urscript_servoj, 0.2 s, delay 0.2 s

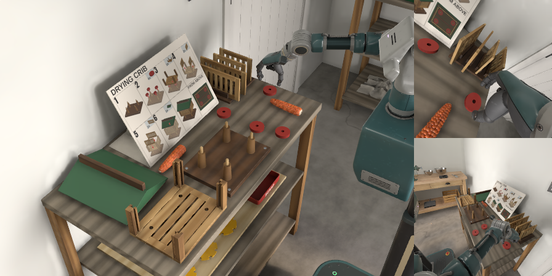R joints 74 67 -80 93 65 -52 32, 608 -340 883, 0 0 -100, 100 1 0, 64, tips 15 8 124, 24 85 125, 6 88 125, -10 41 66, -21 39 60. Torso joints 645. Base. Camera -125 1113 2063, 43 -60 -68, -82 -57 -2
servoj([1.2966, 1.1744, -1.4040, 1.6215, 1.1322, -0.9151, 0.5587])
rq_move(85)
set_thumb([0.015, 0.008, 0.124])
set_index([0.024, 0.085, 0.125])
set_middle([0.006, 0.088, 0.125])
set_ring([-0.010, 0.041, 0.066])
set_little([-0.021, 0.039, 0.060])
set_torso([0.645])
set_base([0.000, 0.000, 0.0000])

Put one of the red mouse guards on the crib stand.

servoj([1.2811, 1.1736, -1.4073, 1.6170, 1.1224, -0.8968, 0.5637])
set_thumb([0.015, 0.009, 0.124])
set_index([0.024, 0.086, 0.125])
set_middle([0.006, 0.087, 0.125])
set_base([0.000, 0.000, 0.0001])
